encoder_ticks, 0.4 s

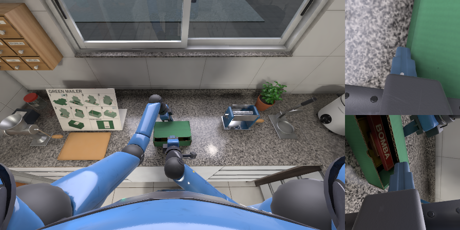R joints -56 -15 130 -42 -80 -41, 396 -5 208, 80 2 -60, 60 1 80, 0. L joints -14 28 66 21 -88 -74, 588 4 76, 1 -37 -93, -100 -2 -1, 0. Torso joints 836. Base. Head -1 56. Camera 100 -1 850, 57 -1 -82, -1 -100 0
1409,1882,3525,1576,1134,1579,0,1885,2366,2801,2286,1048,1203,0,836,0,0,2048,2039,2680

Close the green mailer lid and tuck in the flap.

1413,1865,3456,1589,1179,1627,0,1885,2368,2798,2288,1043,1203,0,835,0,0,2048,2039,2679
